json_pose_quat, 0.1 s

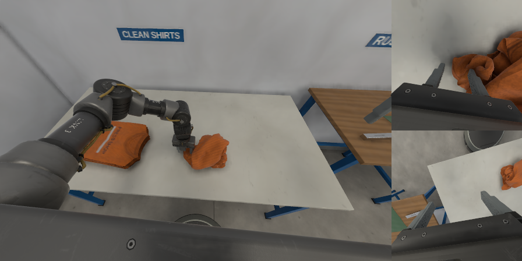R 407 -485 451, 0 0 -100, 0 100 0, 110. L 503 99 34, 0 0 -100, -3 -100 0, 56. Base. Head 5 52. Camera 125 6 711, 61 5 -79, 9 -100 0
{"right": {"position": [0.407, -0.485, 0.451], "rotation": [0.000, 0.000, 1.000, 0.000], "gripper": 0.110}, "left": {"position": [0.503, 0.099, 0.034], "rotation": [0.001, -1.000, 0.017, -0.001], "gripper": 0.056}, "base": [0.000, 0.000, 0.000], "head": [0.087, 0.908]}

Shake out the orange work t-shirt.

{"right": {"position": [0.407, -0.484, 0.451]}, "left": {"position": [0.502, 0.099, 0.030], "rotation": [0.001, -1.000, 0.016, -0.002]}}
